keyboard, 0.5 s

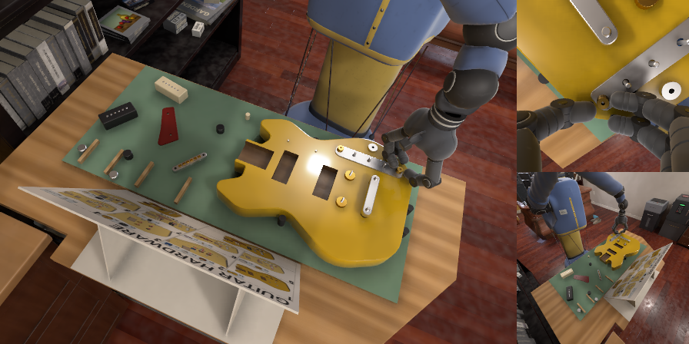R 382 654 427, -1 100 0, -43 0 90, 14, tips 0 -19 158, 15 18 160, -15 17 160. Base. Camera 716, 6 85 52, 100 -8 0

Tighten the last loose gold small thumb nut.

> w1 e1 l1 x9 thumb 0 2 0 index 0 -3 -1 middle 0 -9 0
